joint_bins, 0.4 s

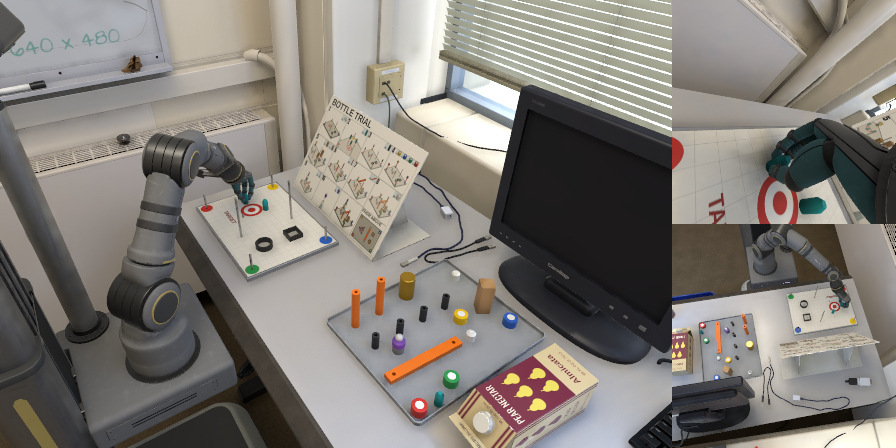R joints -30 28 23 99 -47 23 49, 418 386 769, 1 1 -100, 81 59 2, 6, tips 13 30 103, 21 47 104, 5 50 105. Torso joints 365. Base. Camera 16 -747 1541, 43 68 -60, 84 -54 -1

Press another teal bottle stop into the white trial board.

134 122 136 126 137 135 118 0 128 128 128 128 128 128 128 128 128 128 128 128 128
